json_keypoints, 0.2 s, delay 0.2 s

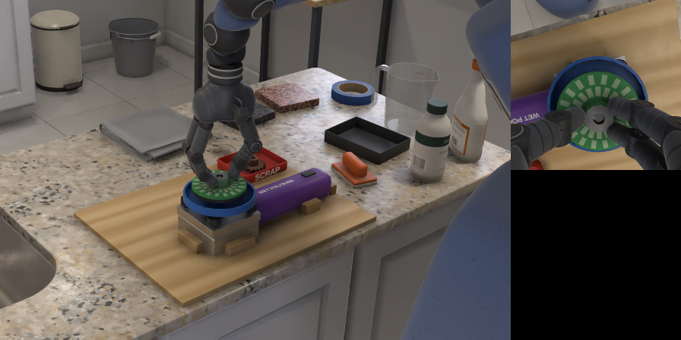R 661 14 1061, 0 1 -100, 34 94 1, 22, tips 0 -22 176, 15 22 178, -15 23 179. Base. Camera -369 880 1784, 65 -60 -47, -66 -75 4
{"arm": {"points": [660.8, 13.3, 1181.3, 653.7, -5.3, 1061.1, 668.1, 34.2, 1061.5], "thumb": [0.0, -22.4, 176.4], "index": [15.2, 21.7, 177.9], "middle": [-15.2, 22.6, 178.8]}, "base": [0.0, 0.0, 0.000]}

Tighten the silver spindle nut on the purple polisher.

{"arm": {"points": [661.4, 12.8, 1224.9, 647.3, -24.9, 1104.5, 675.5, 52.8, 1105.3], "thumb": [0.0, -46.8, 176.4], "index": [15.2, 45.7, 177.8], "middle": [-15.2, 46.5, 177.7]}}
